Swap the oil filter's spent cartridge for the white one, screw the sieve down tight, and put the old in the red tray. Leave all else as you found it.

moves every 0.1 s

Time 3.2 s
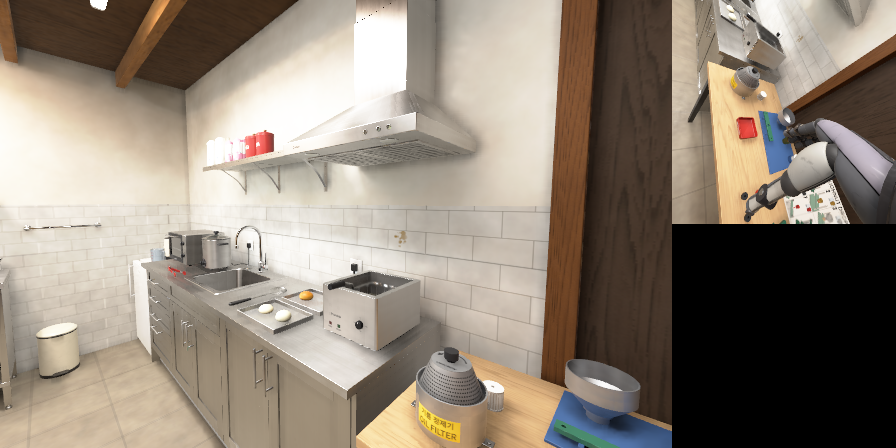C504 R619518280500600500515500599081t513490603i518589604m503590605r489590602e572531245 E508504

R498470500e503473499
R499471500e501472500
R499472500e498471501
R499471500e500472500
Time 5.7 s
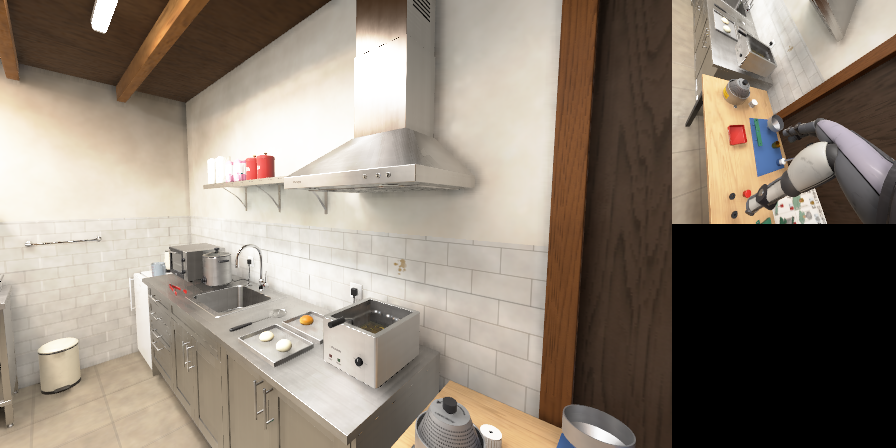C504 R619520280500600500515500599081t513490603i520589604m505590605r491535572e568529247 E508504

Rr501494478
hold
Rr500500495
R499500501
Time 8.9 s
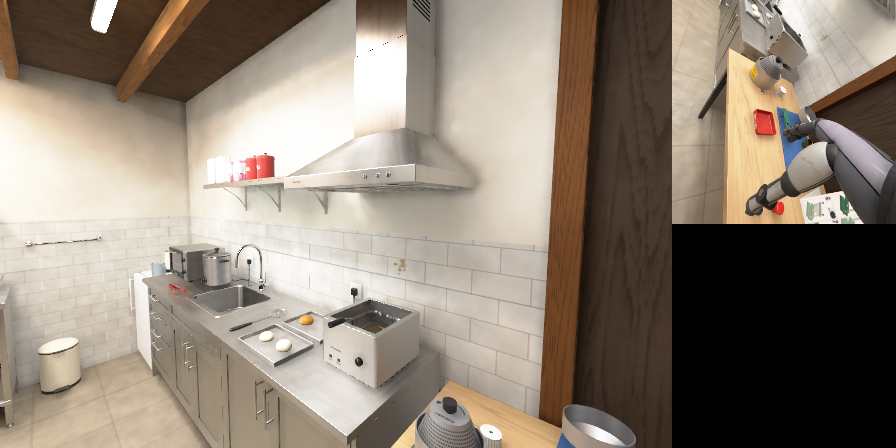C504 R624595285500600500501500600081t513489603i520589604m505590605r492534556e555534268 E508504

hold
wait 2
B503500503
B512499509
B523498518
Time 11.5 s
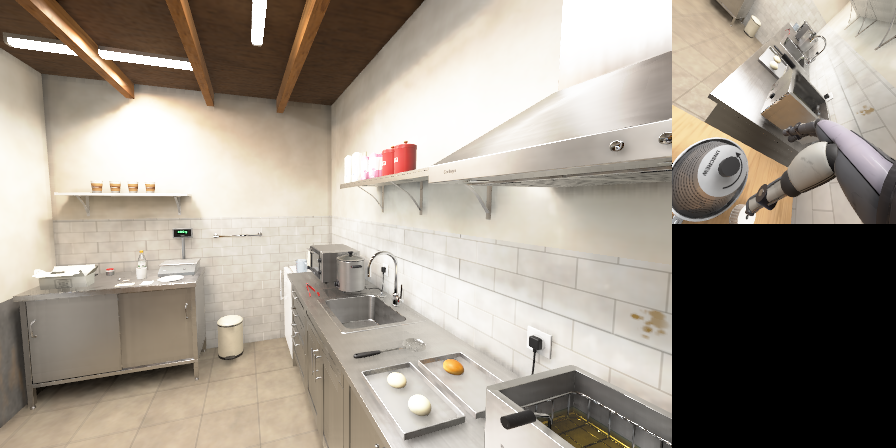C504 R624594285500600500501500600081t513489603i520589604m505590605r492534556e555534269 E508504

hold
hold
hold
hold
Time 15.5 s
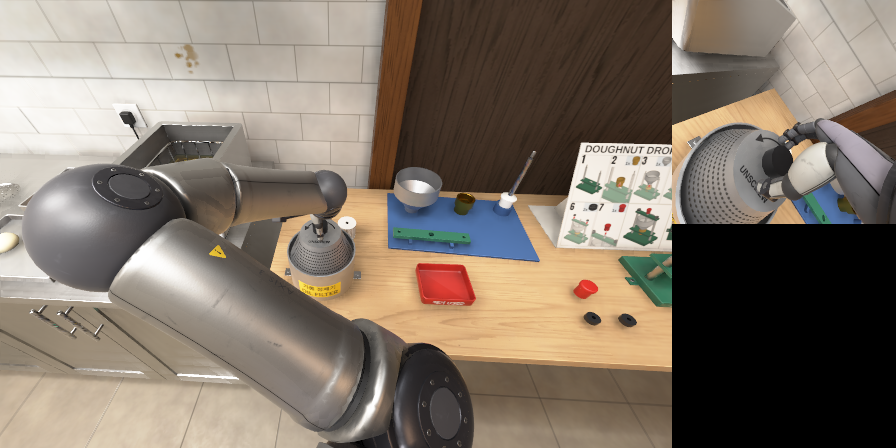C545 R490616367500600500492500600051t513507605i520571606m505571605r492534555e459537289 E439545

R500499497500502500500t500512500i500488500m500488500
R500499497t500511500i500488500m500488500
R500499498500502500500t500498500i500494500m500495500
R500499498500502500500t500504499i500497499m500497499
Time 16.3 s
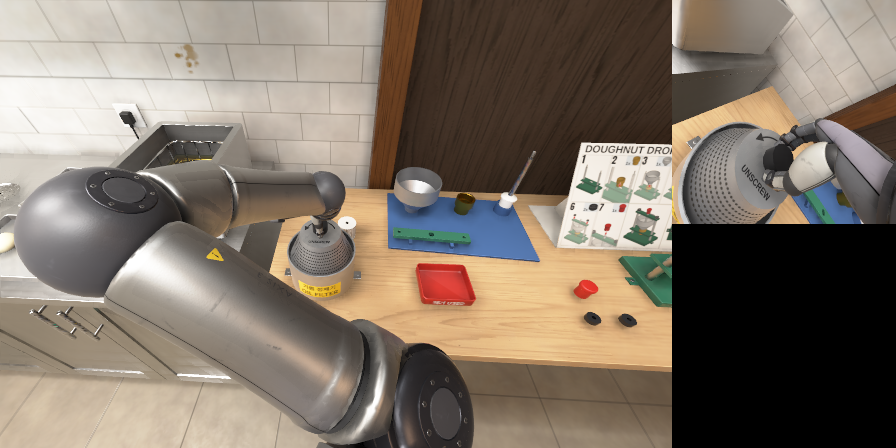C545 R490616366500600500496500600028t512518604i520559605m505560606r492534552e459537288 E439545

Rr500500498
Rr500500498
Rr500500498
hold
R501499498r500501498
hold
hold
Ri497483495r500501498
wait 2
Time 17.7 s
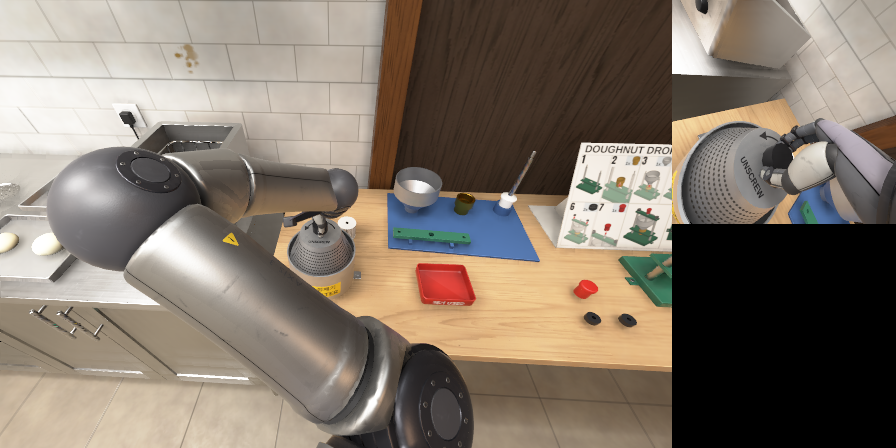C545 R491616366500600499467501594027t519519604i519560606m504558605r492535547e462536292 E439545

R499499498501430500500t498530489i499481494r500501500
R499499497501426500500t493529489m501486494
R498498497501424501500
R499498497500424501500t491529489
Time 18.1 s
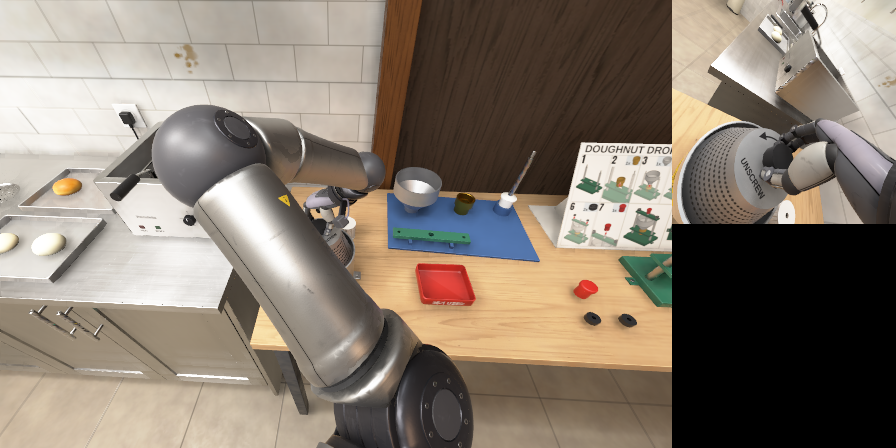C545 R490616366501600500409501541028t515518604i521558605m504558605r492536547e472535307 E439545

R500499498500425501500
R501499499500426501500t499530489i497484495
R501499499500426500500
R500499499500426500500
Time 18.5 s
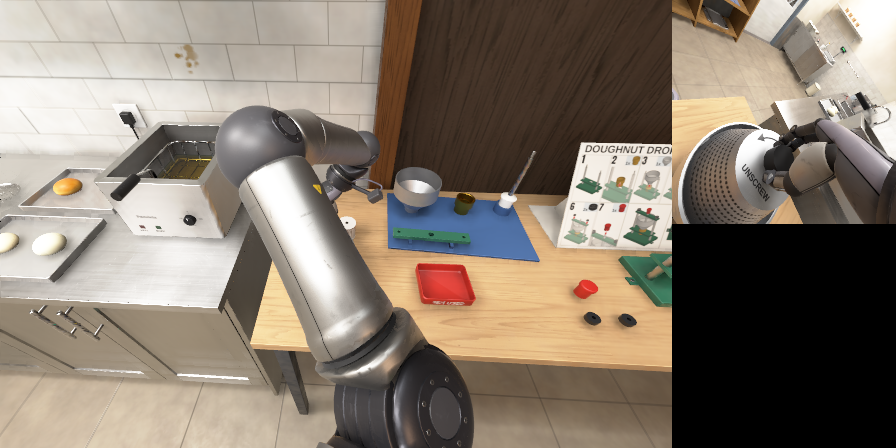C545 R490616366500600500409500459028t511518604i521558605m504559605r492536547e480539318 E439545

R500499500500426500500
R500499500500426501500
R499499499500426501500
R499499499500426500500t503530489
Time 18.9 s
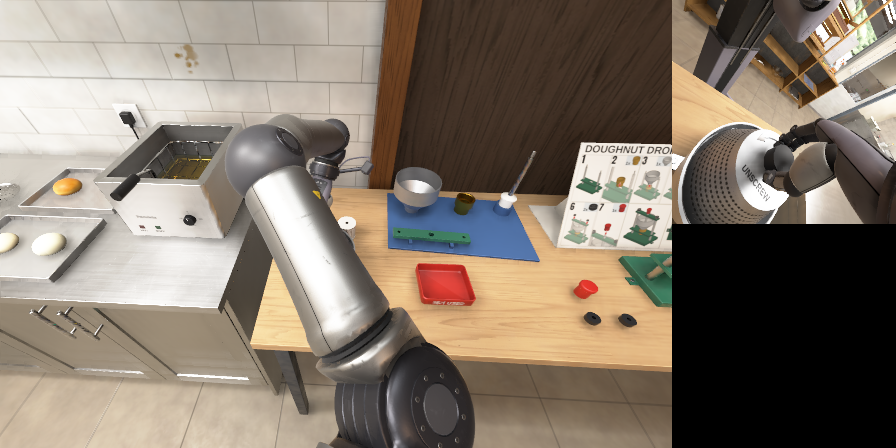C545 R491616366500600500459500409028t511518604i521558605m504559605r492536547e479546322 E439545

R499499499500426500500
R499499499500426500500
R499499498500426500500e465503470
R499499498500425500500e455510459
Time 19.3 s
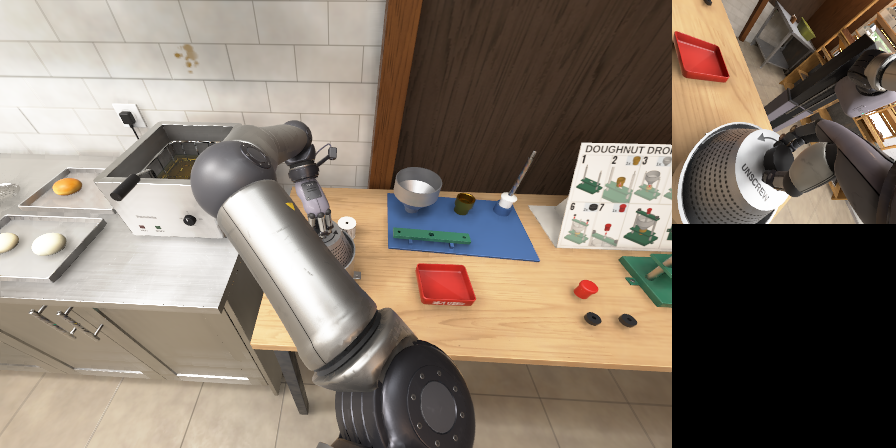C545 R491616366500600500540500408028t512518604i521558605m504559605r492536547e471548317 E439545

R499499498500425500500e447520448
R499499498500425500500e450522442
R499499498500425500500
R499498497501425500500t501524493i498487496m500488496
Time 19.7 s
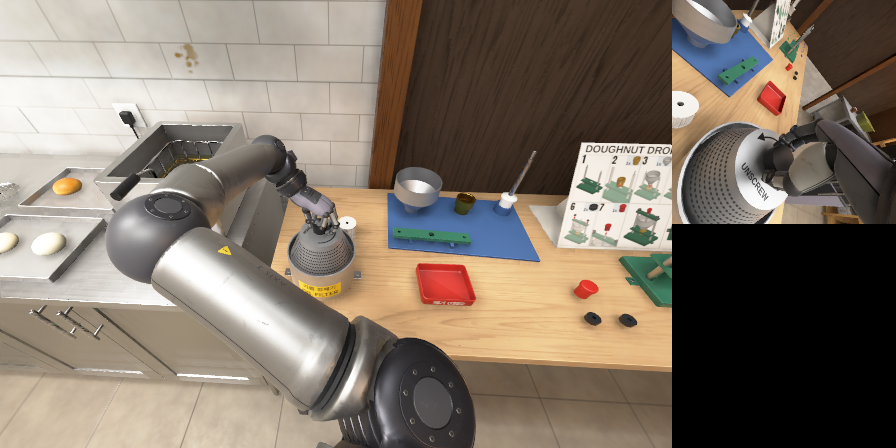C545 R491615366499600499598501478028t513518604i521558605m504559605r492536547e456553300 E439545

R500498497501425500500t500508499i499496499m500496499
R500498497501429500500t500499500i500501500m500501500
R500499497501448499500t499498500i500502500m500502500
Rt499497500i500503500m500503500
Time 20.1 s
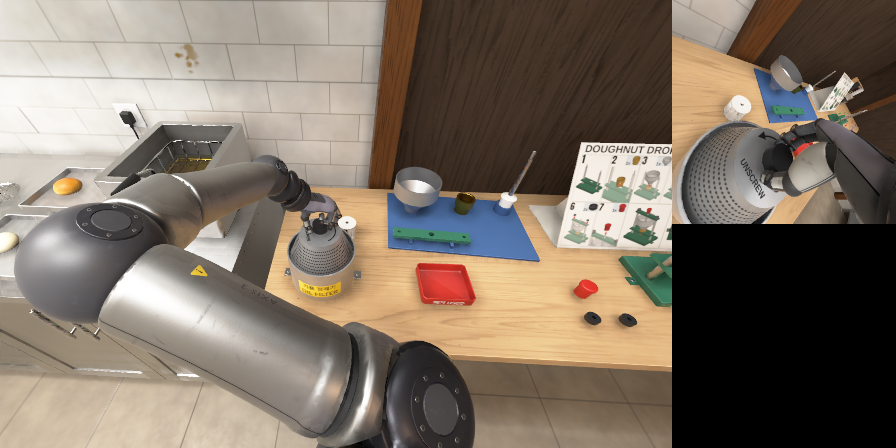C545 R491615366500600499588501548033t513516605i521561606m504561606r492536547e454544287 E439545

R500499498502496500500t499496500i500503500m500504500
R499499499501514500500t500493500i499507500m500507500r500499504
R500499499501534500500t500496500i499505500m501505500
R500499500500551500500t500498500r500499504
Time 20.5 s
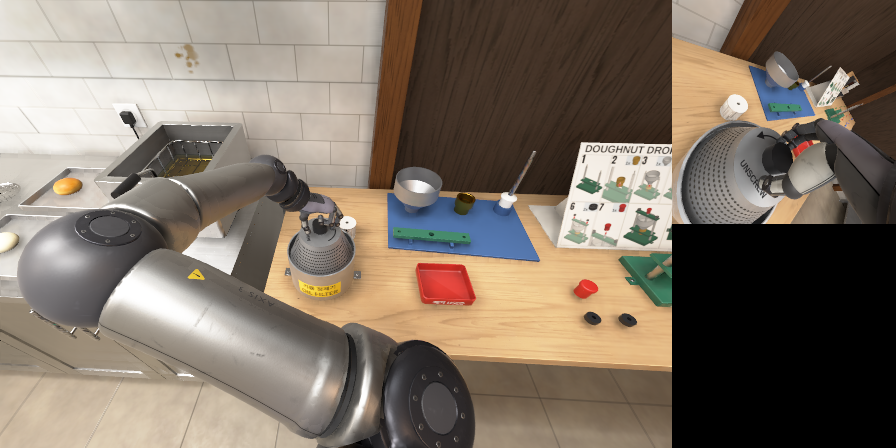C545 R491615366500600500594500533044t513510605i520567606m505567606r492535550e454546287 E439545

R500499500500563500500r500499504
R500499500500568500500t500501500r500499504
R500499499500570500500
R501499498500570499500r500499502
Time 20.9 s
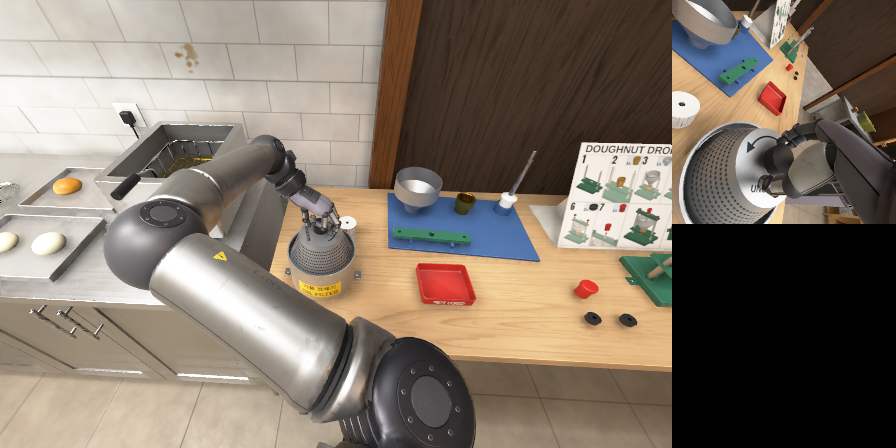C545 R490615366499600500591501459044t513511605i520568606m505568606r492534554e455555300 E439545

R501499497500570500500
R501499497499570500500
R501498498499570500500e535497540
R501498498499569500500e541481535
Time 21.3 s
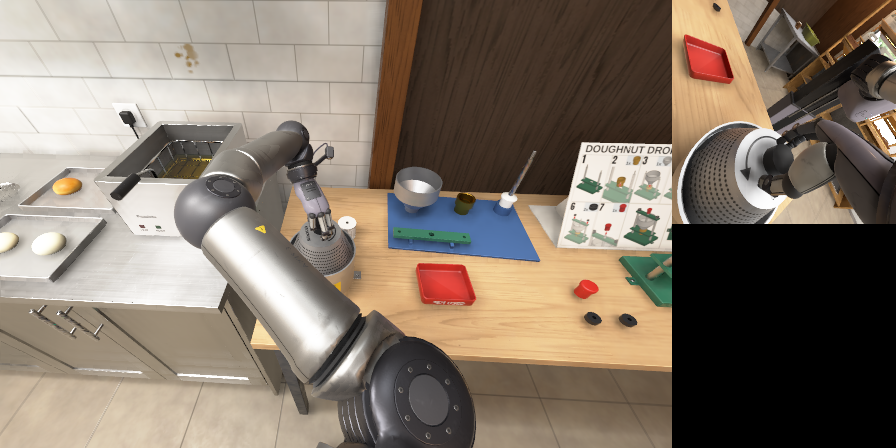C545 R491615366500600500535500406044t513511605i520568606m505568606r492533555e464558315 E439545

R501498498500569500500e545468528
R500499498500569500500e544464519
R499499498500570500500e541464511
R499499498499570500500
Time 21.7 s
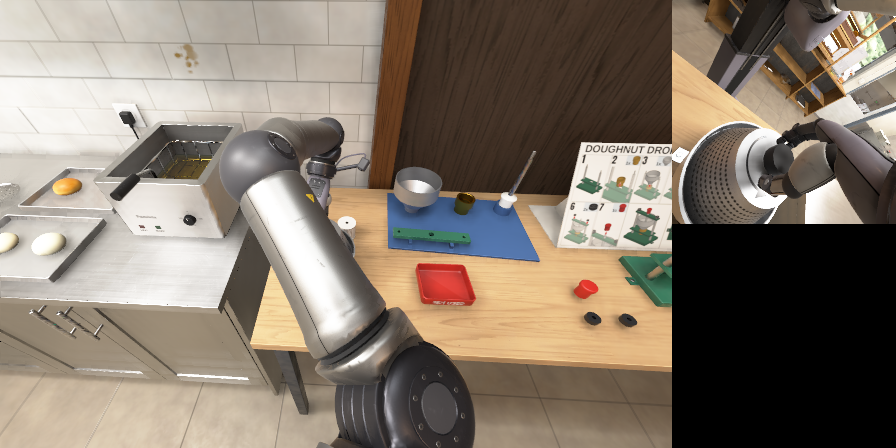C545 R491615366500600501459501409044t513511605i520568606m505568606r492533555e478548322 E439545

R499499498499570501500
R500499498499570500500e508476490
R500498498500570500500
R500498498500570500500
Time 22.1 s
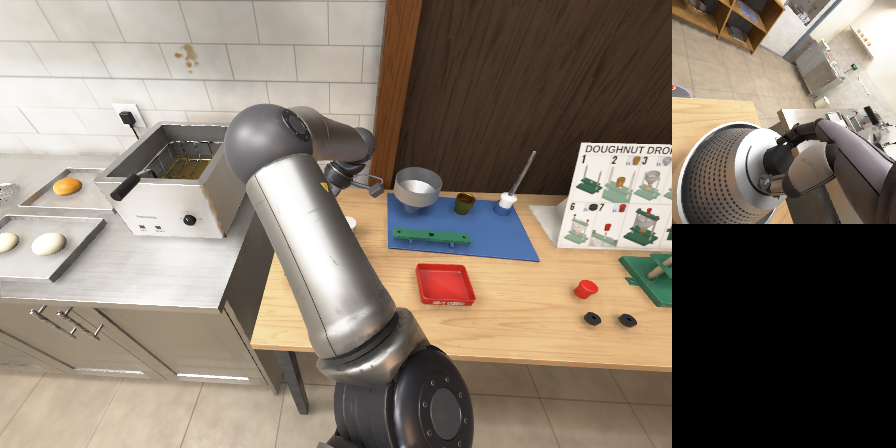C545 R490616366500600500407500464044t513511605i520568606m505568606r492533555e482540320 E439545

R500498499500569500500
R500499499500569500500
R500499499500569500500
R500499499500569500500
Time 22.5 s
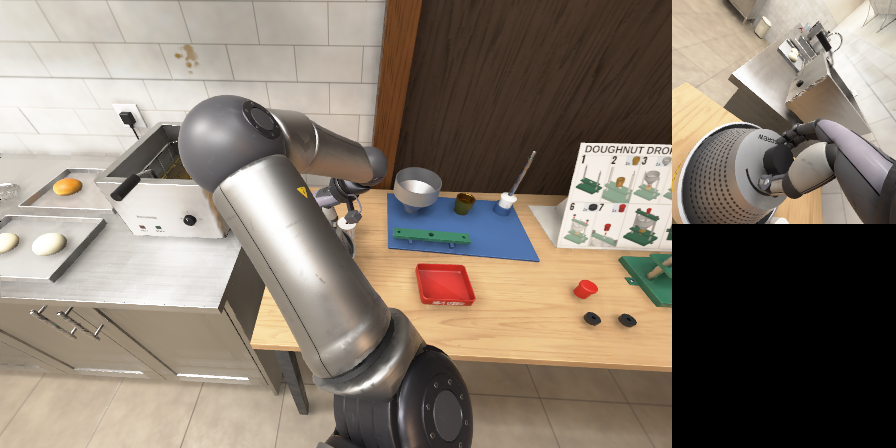C545 R490616366500600500409500541044t513511605i520568606m505568606r492533555e476534311 E439545

R500498499500569500500
R500499499500569500500t500504500i500495500m500495500
R500499498500570500500t500505500
R500499498500566500500t500505500i500494500m500495500
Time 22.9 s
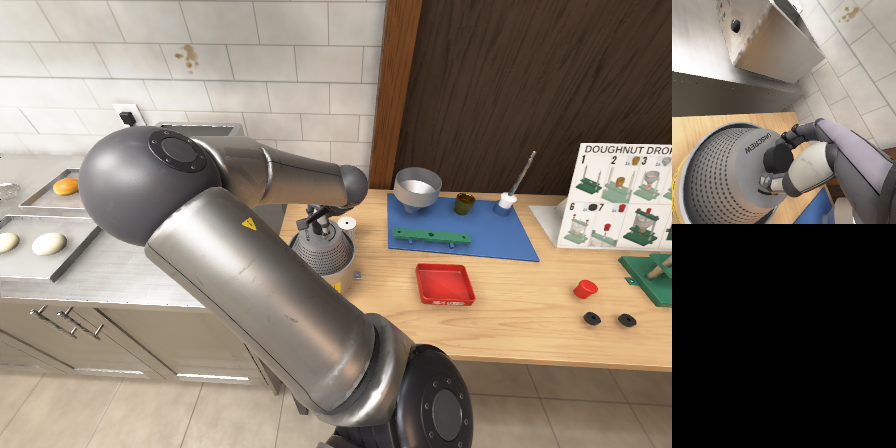C545 R490616366500600499464501593036t513515605i520564606m505563606r492533555e465534296 E439545

R500499499501548500500t500505500i500494500m500494500
Rt500504500i500493500m500499500
R501499500501510500500t500504500i499499500
R502499499t500505499i499496499m500496499
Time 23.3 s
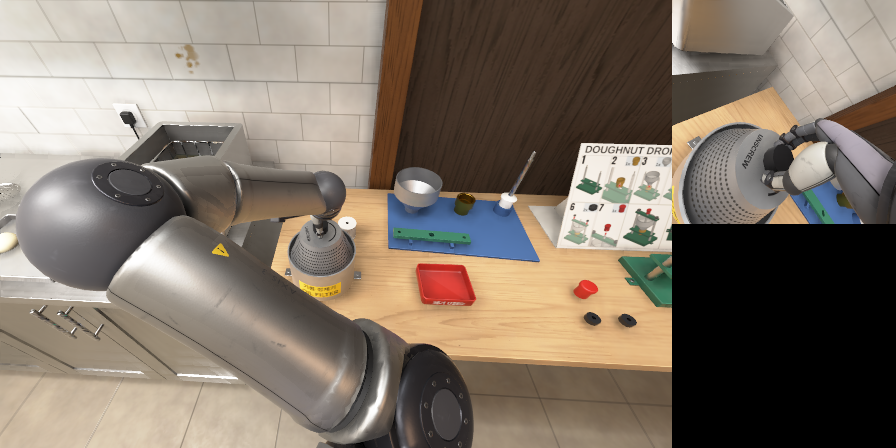C545 R491616366500600500496500600032t513517605i520561606m505562606r492533555e461536288 E439545

Rt502517496i498490497m500490497r500501498
Rt502526492i498484496m500486495r500500497
R500499499500487499500t502526491i498484496
R500499498500465500500t502524492i498486496r500500498e512497522
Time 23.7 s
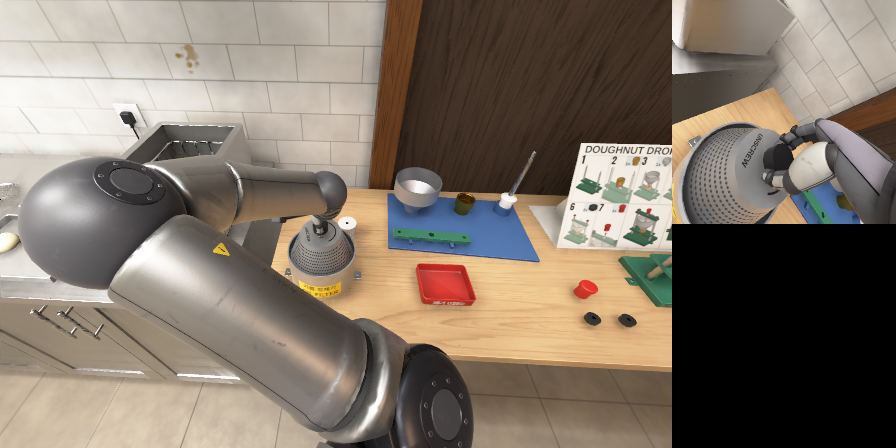C545 R491616366500600500490500599029t513519604i520560606m505560605r492534553e461536288 E439545

R500499499500444500500t501521494m499489497r500500498
R500499499500431500500t501519495i498487497m499490497r500500498
R500498499501427500500t501519495i499488497r500500498
R501499498501426501500t501518495i499489497m500492497r500500498
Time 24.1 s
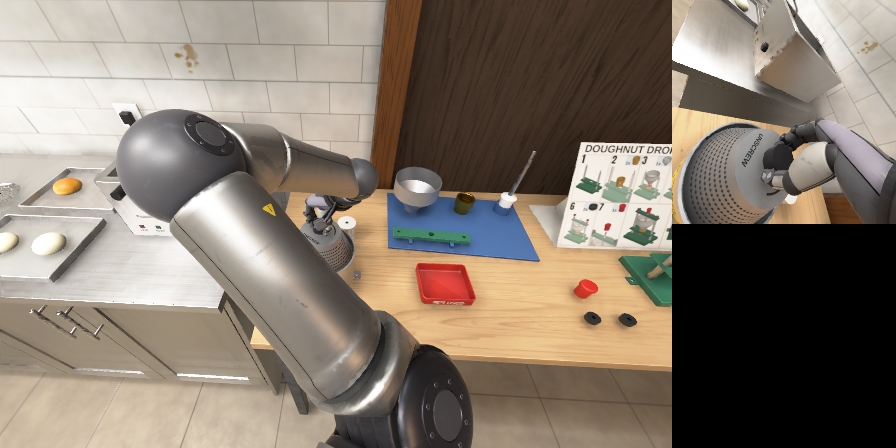C545 R490615366501600500433501574029t513518605i520559606m504560605r492534550e469533301 E439545

R500499498500426501500t500518495r500500498
R500499498500426501500t500517496i499490498m501492498r500501498
R500499498500426500500
R500499498500426500500
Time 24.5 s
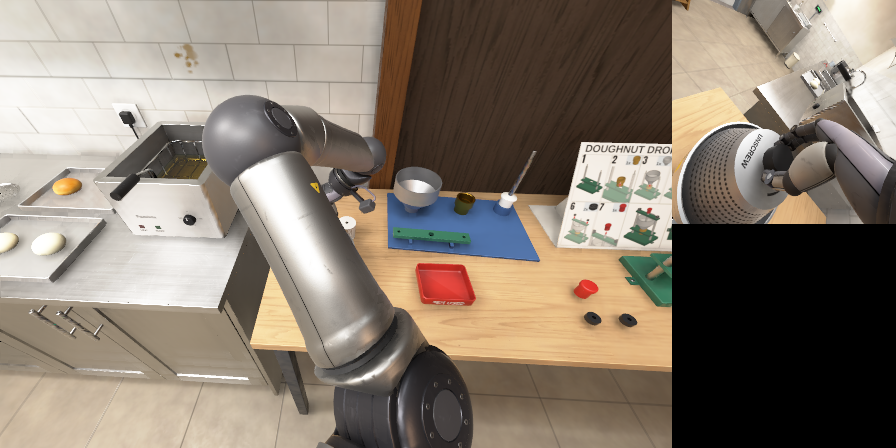C545 R490615366500600500401500489029t513518605i521559606m505560605r492535548e479536315 E439545

R500499498500426500500m500493498r500501499
R501499499500426500500
R501499499500426501500t501517496i498491498r500501499
R500499499500426501500
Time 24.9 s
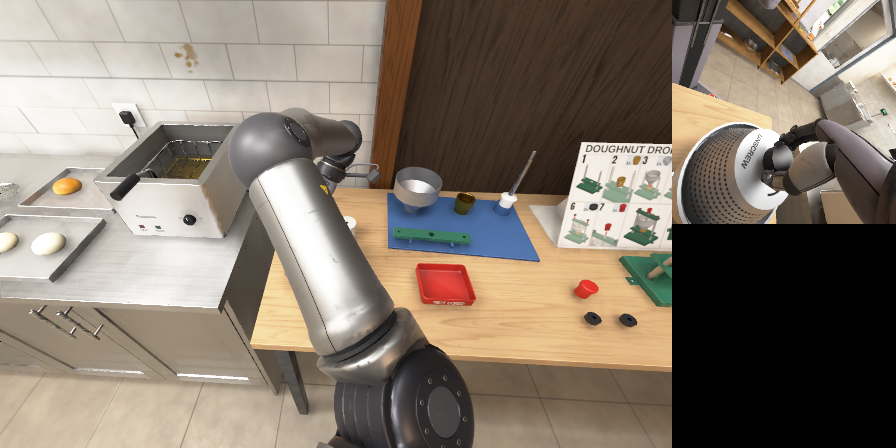C545 R490615366500600500433500425029t513518605i521559606m505560605r492536547e482542321 E439545

R500499499500426500500
R500499499500426500500
R500499498500426500500
R500499499500426500500e468504476
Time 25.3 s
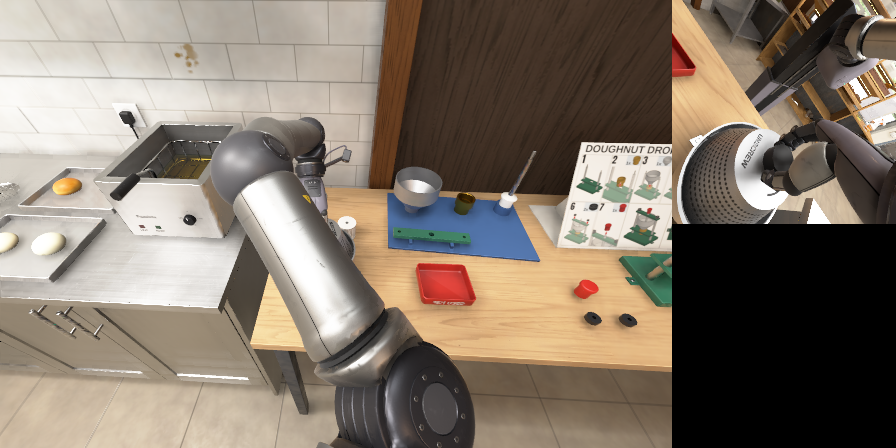C545 R491615366500600500510500401029t513518605i520559606m505560605r492536547e476547320 E439545

R500499498500426500500e456510465
R500499498500426500500e447519454
R500499498500426500500e445527445
R499499498500426500500e453522441
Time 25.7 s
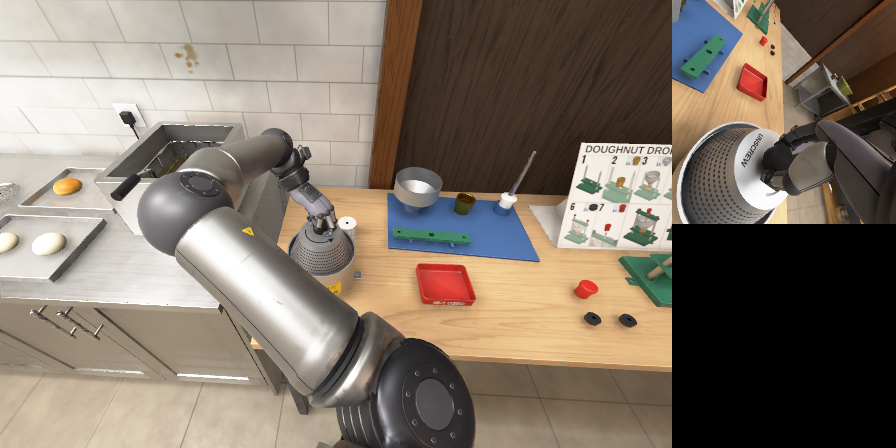C545 R491615366499600500586501449029t514517605i520559606m505560605r492536547e461551307 E439545

R500499498500425500500
R500499498500425500500
R500498498501425500500t499517496
R500499498501426500500
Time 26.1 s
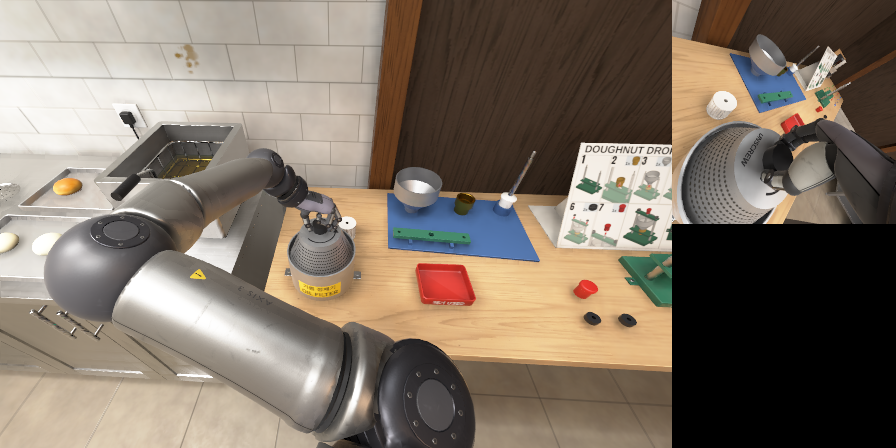C545 R491615366499600499595501530029t514518605i520559606m505560605r492536547e453550290 E439545

R500499498501438499500t499509498i500495499m500497499
R500499498501459499500t501500500i500499500m500499500
R500499498501493500500t500498500i500501500m500501500
R500499498501528501500t500497500i499503500m500503500
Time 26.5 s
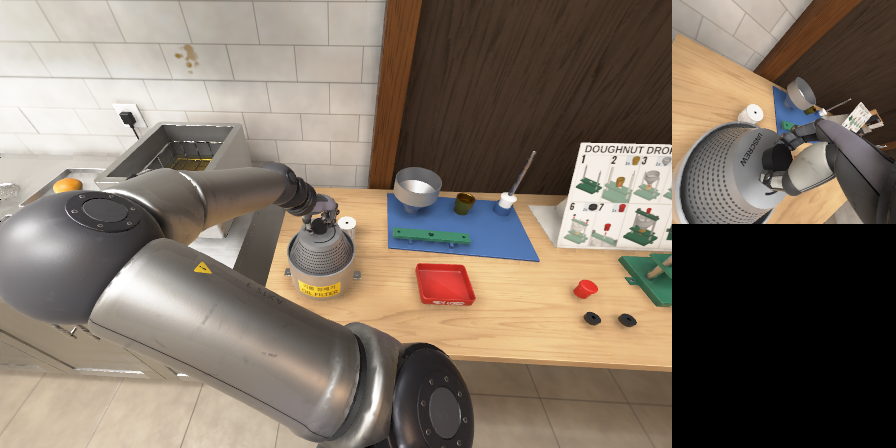C545 R491615366501600499574500568032t515516605i521561606m505561606r492536547e456539284 E439545

R499499498500555501500t499497500i499504500m500504500
R499499499500569500500t499494500i500508500m500506500r500499502
R500499499500573499500t499496500i500505500r500499504
R501499499500574499500t499498500r500499505
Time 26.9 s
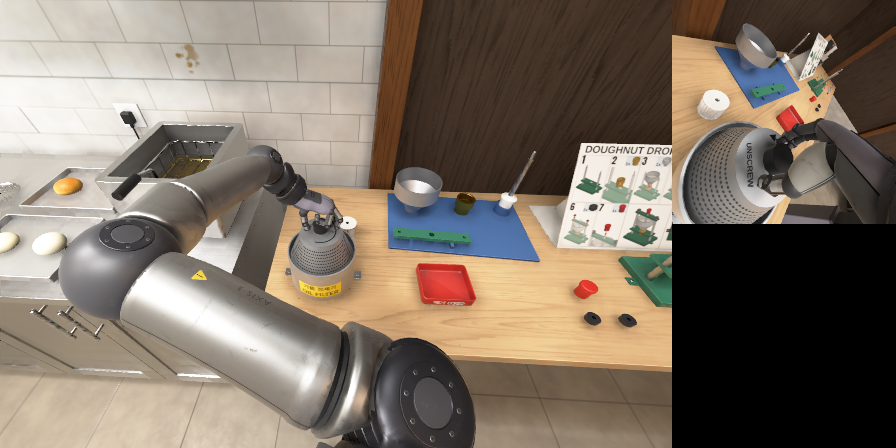C545 R491615366499600500600501498044t513511605i520568606m505567606r492535550e452553292 E439545

R501499498500575499500r500499505
R501499498500575500500r500499504
R501499498500575500500r500499503
R501499498499574500500r500500502e536500547
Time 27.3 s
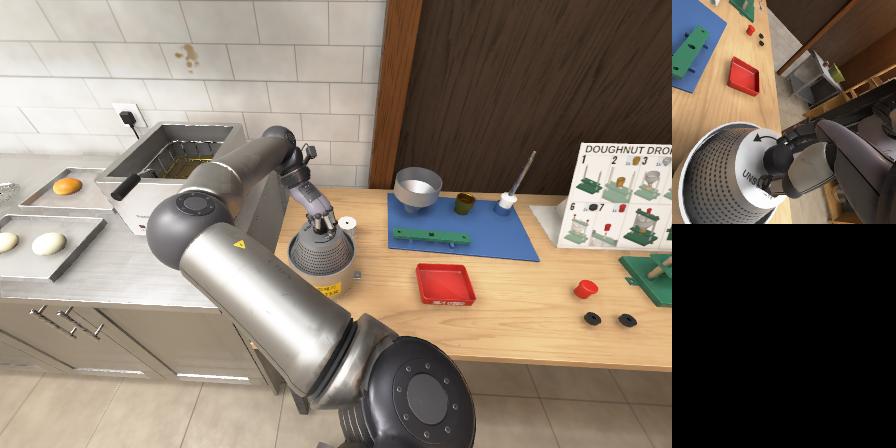C545 R491615366500600501565501424044t513511605i520568606m505567606r492534554e459559308 E439545

R501498498499574500500e543484542
R501498498499575501500r500500501e549468534
R500498498500575501500e551459526
R499498497500575501500e545461516
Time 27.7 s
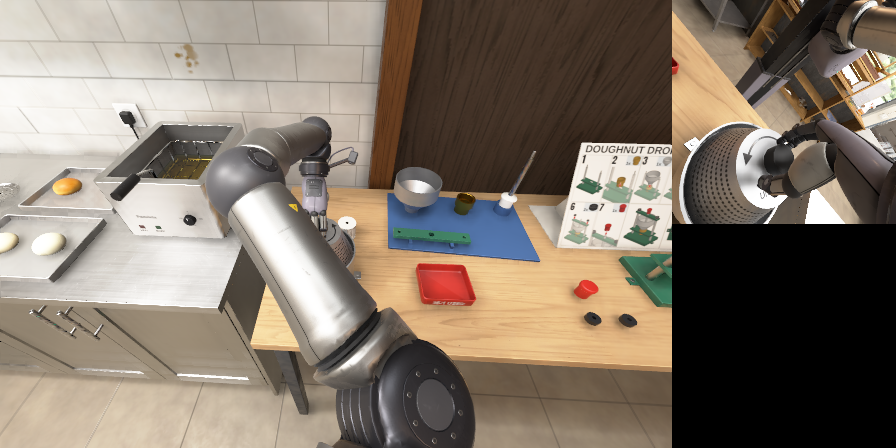C545 R491615366500600501497501400044t513511605i520568606m505567606r492534555e473552320 E439545

R499499497499574500500
R499499497499574500500
R499499498499574500500
R500498499500575500500e500477485
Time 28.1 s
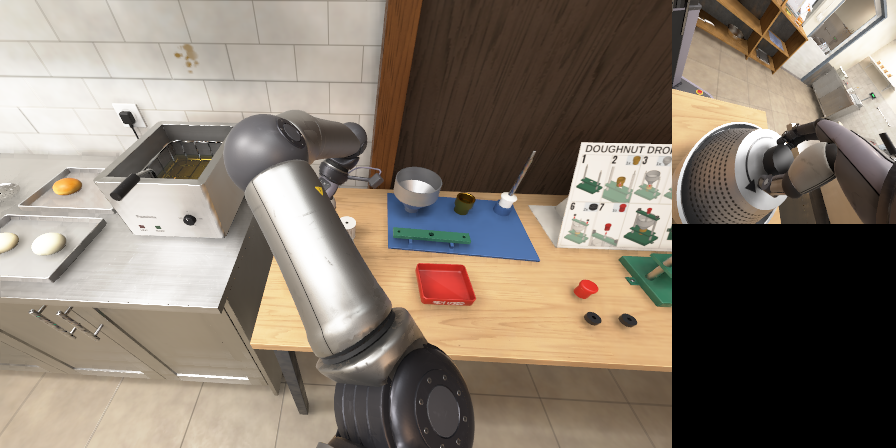C545 R490615366500600500418500443044t513511605i520568606m505567606r492534556e480543321 E439545

R500498499500575500500
R501498499500575500500
R500499499500574500500
R500499499500574500500
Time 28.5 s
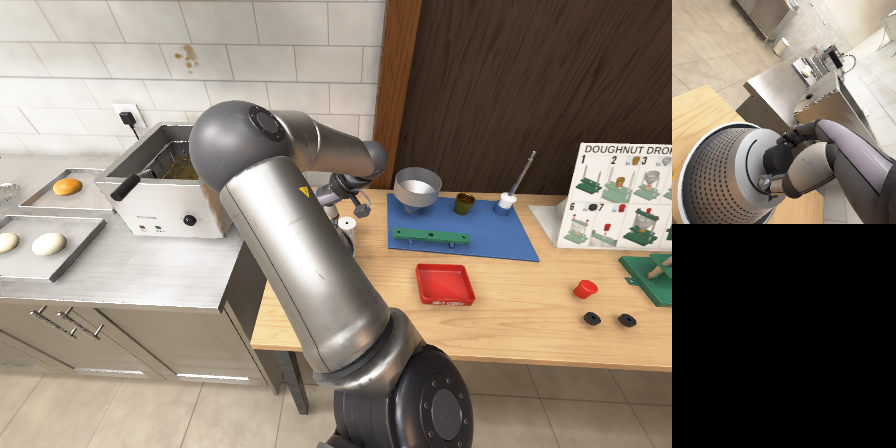C545 R490615366500600500403500524044t513511605i520568606m505567606r492534556e477536313 E439545

R500499499500574500500
R500499498500574500500
R500499498500574500500t500505500i500494500m500494500
R500499498500574500500
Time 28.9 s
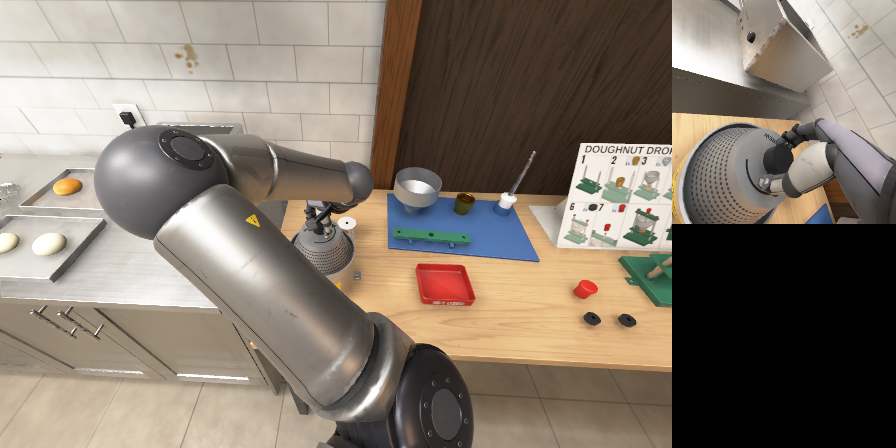C545 R490615366500600499452501588039t513513605i520565606m505565606r492534556e466535299 E439545

R500499499501562500500t500505500i500494500m500494500
R500498500502539500500t500505500i500492500
R501499500502518500500t500504500i500497499m500499499
Rt500505500
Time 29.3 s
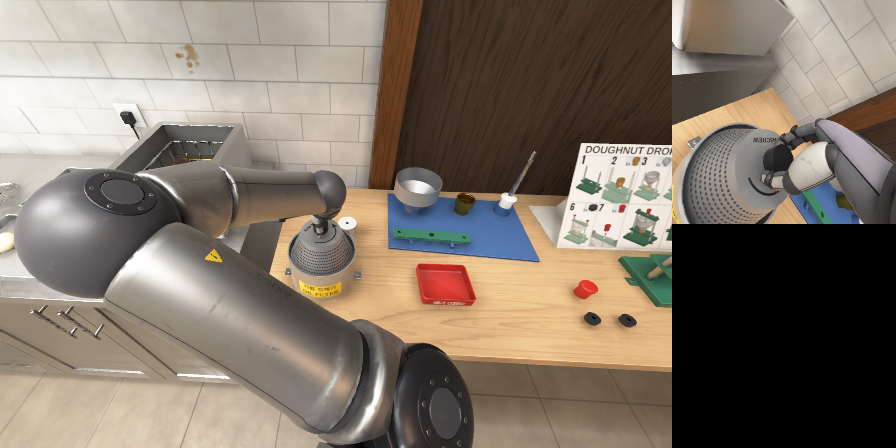C545 R491615366500600500494500600032t513517605i520560606m505562606r492534556e459537288 E439545

Rt500504499i499495499m500497499
Rt500510498i499491499m500494499r500500498
R500499499500496500500t501515496i499488498m500491498
R501499498499477500500t501516496r500500497
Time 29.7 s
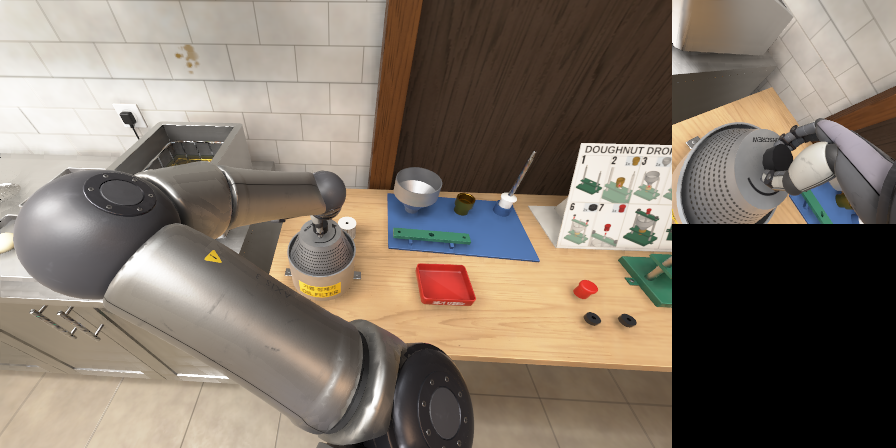C545 R491615366500600501495499600030t513517605i521559606m505560605r492534554e459538288 E439545

R501499498499455500500
R500499498500436500500r500500498e529491545
R500499498501428500500i498489497r500500498
R500499498501425501500r500500498
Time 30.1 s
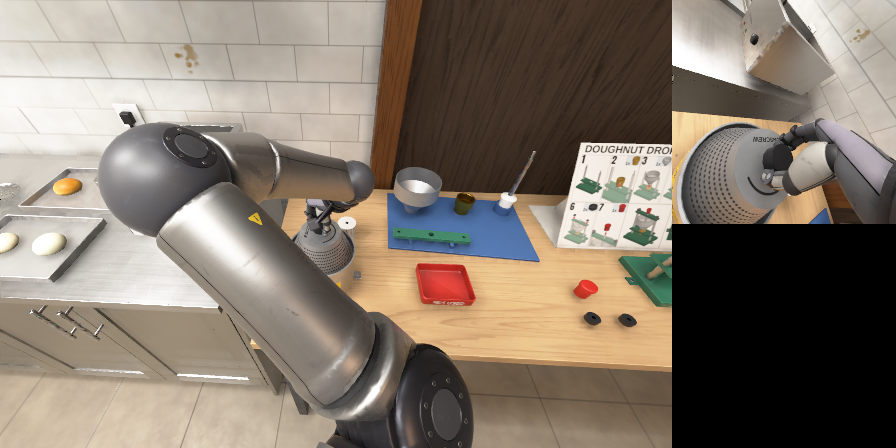C545 R490615366501600500433500574029t514518604i521559606m505560605r492534551e466535299 E439545

R500499498500425501500
R501499498500426501500t500516496r500500498
R501499498500426500500
R501499498500426500500
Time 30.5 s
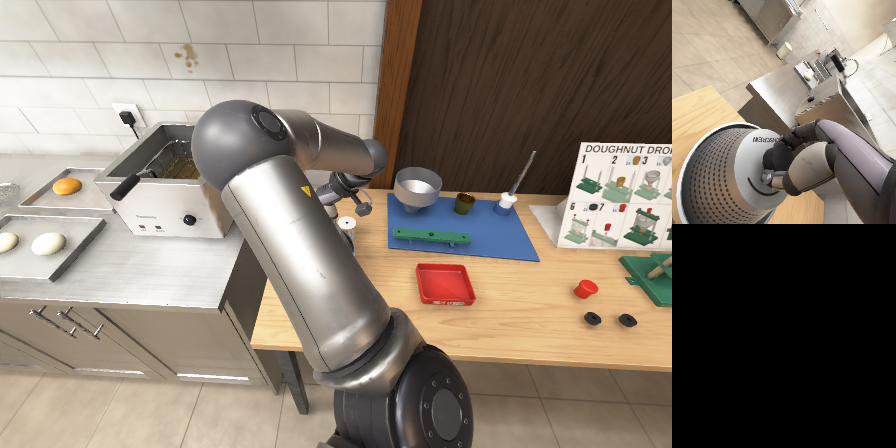C545 R490615366500600500400500499029t513517604i520559606m505560605r492534549e477536313 E439545

R501499498500426500500i498490498r500501498
R501499499500426500500
R500499499500427500500
R500499499500427500500
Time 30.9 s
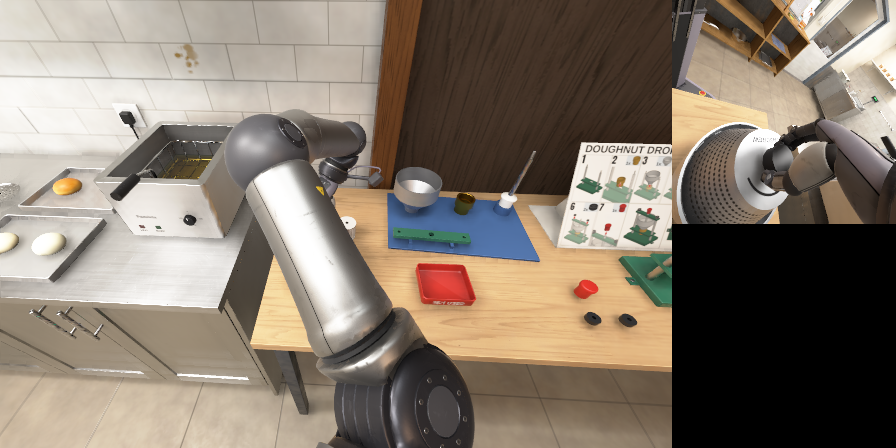C545 R490615366500600500433500425029t513517604i520559606m505560605r492535548e481543321 E439545

R500499499500426500500r500501499
R500499499500426500500
R500499499500426500500
R500499499500426500500
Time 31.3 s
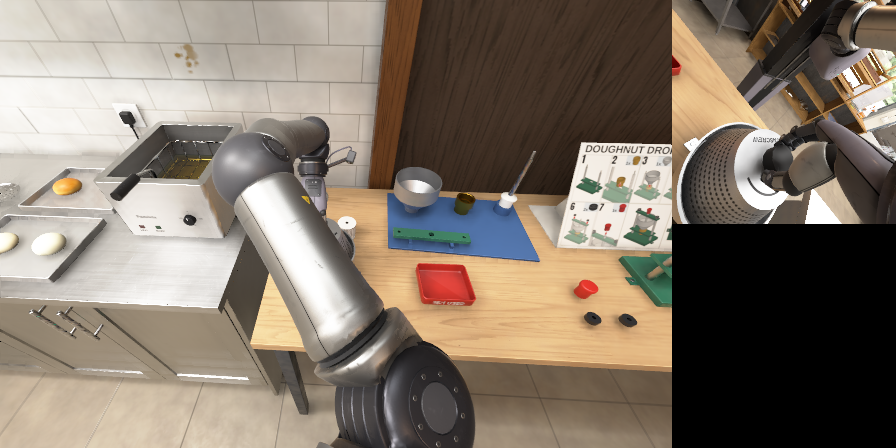C545 R491615366500600500510500401029t513517604i520559606m505560605r492536547e476548321 E439545

R500499499500426500500e466502471
R500499499500426500500e456510460
R500499498500426500500e448520450
R499499498500426500500e450522443
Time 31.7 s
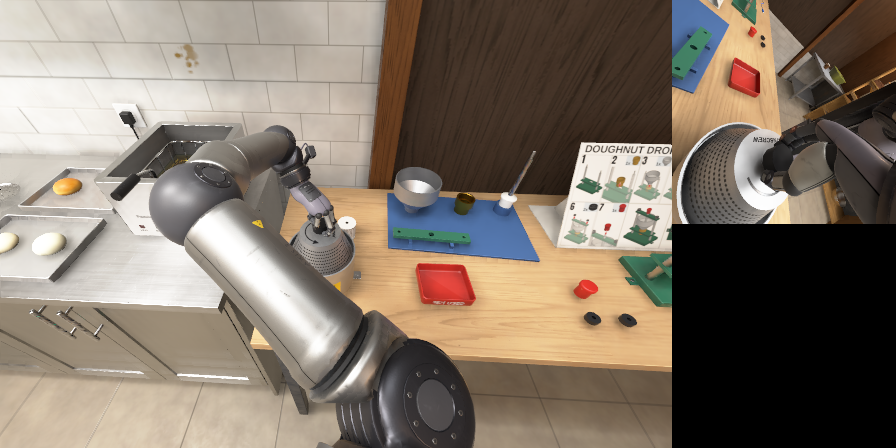C545 R491615366500600500580500440029t513517604i520559606m505559605r492536547e463550310 E439545

R499499498500425500500
R500498498500425500500
R500498498500425500500
R500499498500426500500
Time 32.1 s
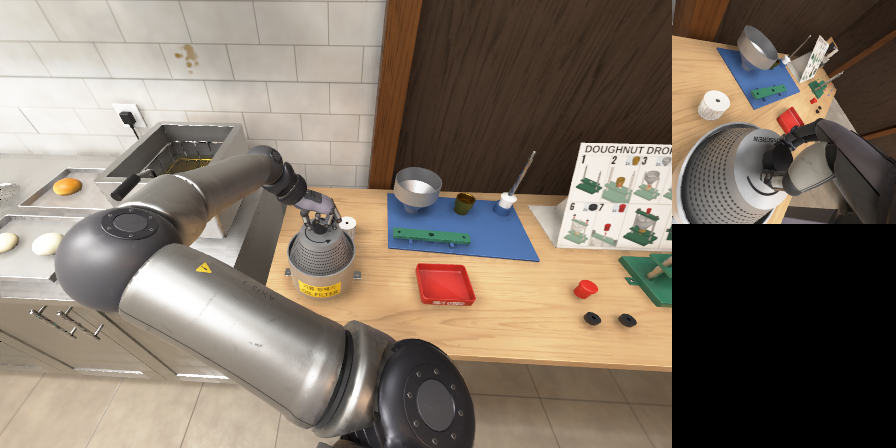C545 R491615366499600499600501510029t514517604i520559606m505560605r492536547e453550292 E439545

R500499498501430500500t499512497i499492498m500495498
R500499497501448500500t500504499i500497499m500498499
R500499497501474500500t500499500i500501500m500501500
R500499498501511500500t500498500i500502500m500502500
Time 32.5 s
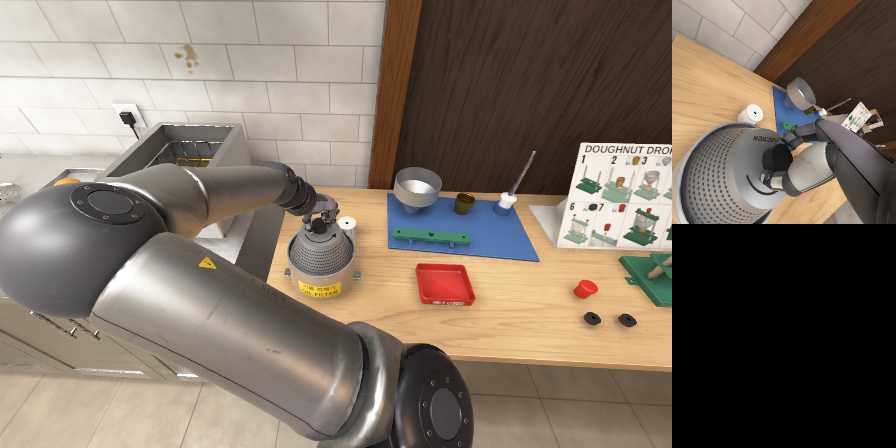C545 R490615366501600500574500568032t515516604i520561606m505561605r492536547e457538284 E439545

R500499498500542501500t499497500i499503500m500503500
R499499499500563500500t499496500i499504500m500504500
R499499499500572500500t499495500i500508499m500505500r500499504
R500499499500575499500t499497500i500505499m500504500
